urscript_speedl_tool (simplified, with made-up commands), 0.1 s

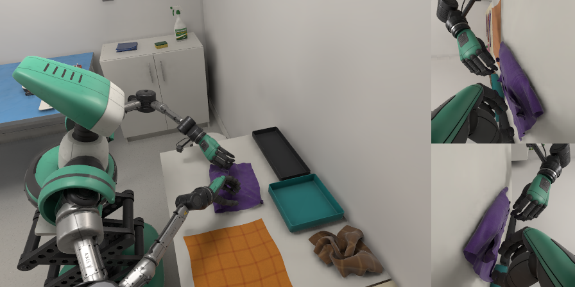R 25 757 637, 78 62 8, -6 -5 100, 30, tips 15 24 125, 21 69 126, 4 69 125, -12 70 121, -28 72 110. L 7 757 823, 78 62 7, -16 8 98, 30, tips 15 -24 125, 21 -69 125, 4 -69 125, -12 -70 122, -28 -71 109. Base. Camera 802, -3 63 78, 100 5 0

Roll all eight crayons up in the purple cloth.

right: speedl(in_tool([-0.055, 0.000, 0.019, 0.06, 0.34, -0.03]), a=5)
right: rq_move(172)
right: set_thumb([0.000, 0.000, 0.000])
right: set_index([0.000, 0.000, 0.000])
right: set_middle([0.000, 0.000, 0.000])
right: set_ring([0.000, 0.000, 0.000])
right: set_little([0.000, 0.000, 0.000])
left: speedl(in_tool([-0.047, -0.003, 0.026, -0.06, 0.44, 0.01]), a=5)
left: rq_move(173)
left: set_thumb([0.000, 0.000, 0.000])
left: set_index([0.000, 0.000, 0.000])
left: set_middle([0.000, 0.000, 0.000])
left: set_ring([0.000, 0.000, 0.000])
left: set_little([0.000, 0.000, 0.000])
set_base([0.000, 0.000, 0.00])
